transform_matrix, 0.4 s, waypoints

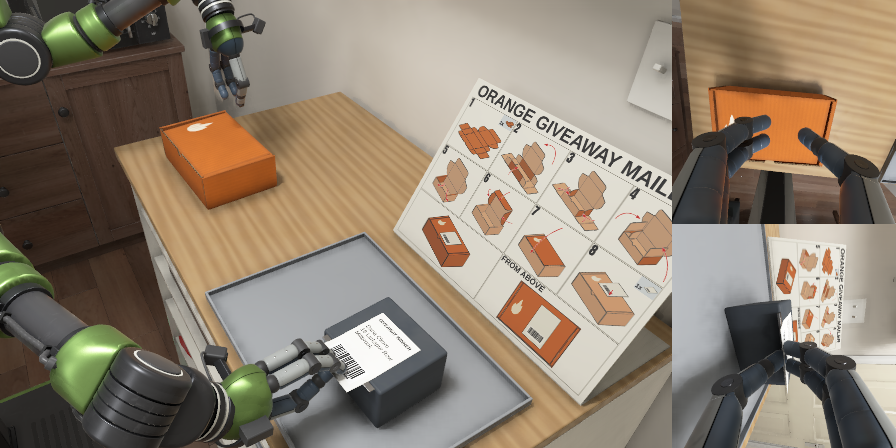R 441 -564 84, 98 6 -17, 17 1 98, 0, tips 0 -6 145, 12 7 146, -12 7 147. L 579 25 173, 5 0 -100, 4 -100 0, 29, tips 0 24 145, 12 -22 147, -12 -22 147. Base. Camera 235 -916 624, 41 67 -62, 85 -52 1
right matrix: -0.062 0.175 0.983 0.441 0.998 0.009 0.061 -0.564 0.002 0.985 -0.175 0.084; gripper: 0.000; thumb: 0.000 -0.006 0.145; index: 0.012 0.007 0.146; middle: -0.012 0.007 0.147
left matrix: 0.998 0.036 0.052 0.579 0.036 -0.999 0.003 0.025 0.052 -0.001 -0.999 0.173; gripper: 0.029; thumb: 0.000 0.024 0.145; index: 0.012 -0.022 0.147; middle: -0.012 -0.022 0.147
base: 0.000 0.000 0.000

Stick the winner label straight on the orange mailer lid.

right matrix: -0.062 0.176 0.982 0.441 0.998 0.007 0.062 -0.564 0.004 0.984 -0.176 0.090; thumb: 0.000 0.009 0.137; index: 0.012 -0.004 0.142; middle: -0.012 -0.009 0.140
left matrix: 0.998 0.036 0.052 0.579 0.036 -0.999 0.002 0.025 0.052 0.000 -0.999 0.173; gripper: 0.030; index: 0.012 -0.023 0.147; middle: -0.012 -0.023 0.147
